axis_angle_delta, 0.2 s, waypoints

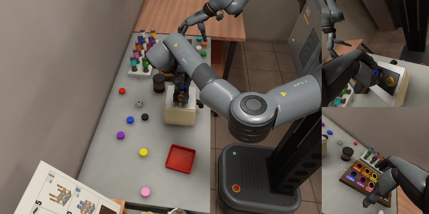R 490 -260 997, 1 0 -100, 100 -1 1, 96, tips 17 -13 122, 29 106 123, 6 107 125, -18 107 121. L 507 48 978, 0 2 -100, 57 82 2, 16, tips 17 -29 123, 25 -61 125, 6 -62 124, -13 -40 61. Base. Camera 472 716 1642, 12 -64 -76, -99 -16 -2

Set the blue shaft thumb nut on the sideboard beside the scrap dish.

right position: 0.0 0.0 -0.1
left position: 0.1 -0.1 -0.1; rotation: -0.01 -0.02 1.00 27.0; gripper: 0.1; thumb: 0.2 -1.8 -0.5; index: -0.1 0.8 -0.2; middle: 0.0 0.7 -0.2; ring: 0.0 -0.1 -0.3
base: 0.0 0.0 0.0
